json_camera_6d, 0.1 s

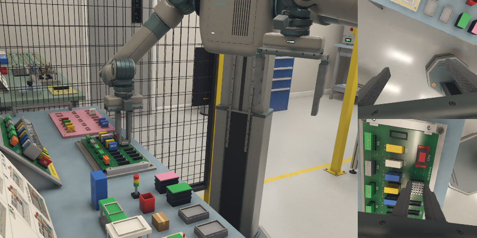R -200 76 1273, -4 95 30, 88 -11 47, 24. L 257 -35 849, -4 95 31, -86 -19 48, 128. Base. Camera 514, 4 -95 -30
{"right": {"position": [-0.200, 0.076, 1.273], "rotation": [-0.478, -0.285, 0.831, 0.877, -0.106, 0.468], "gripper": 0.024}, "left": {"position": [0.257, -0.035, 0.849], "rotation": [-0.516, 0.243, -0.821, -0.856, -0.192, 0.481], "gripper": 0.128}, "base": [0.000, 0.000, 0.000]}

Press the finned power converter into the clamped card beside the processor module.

{"right": {"position": [-0.199, 0.076, 1.273], "rotation": [-0.478, -0.285, 0.830, 0.877, -0.108, 0.468], "gripper": 0.039}, "left": {"position": [0.256, -0.034, 0.849], "rotation": [-0.516, 0.244, -0.821, -0.856, -0.192, 0.481], "gripper": 0.128}, "base": [0.000, 0.000, 0.000]}
